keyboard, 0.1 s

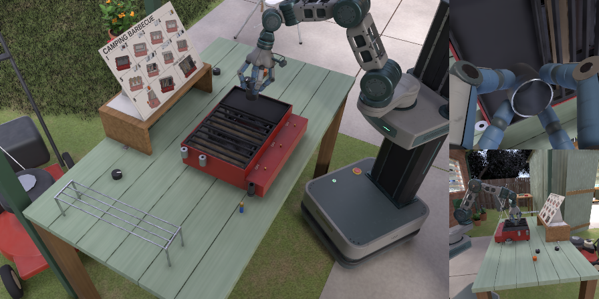R 104 957 1266, -21 95 -23, -98 -22 -1, 44, tips 0 -27 156, 37 0 157, 0 36 157, -27 0 157. Base. Camera 1167, -1 72 69, 100 1 0

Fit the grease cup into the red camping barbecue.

> d12 w8 q1 x15
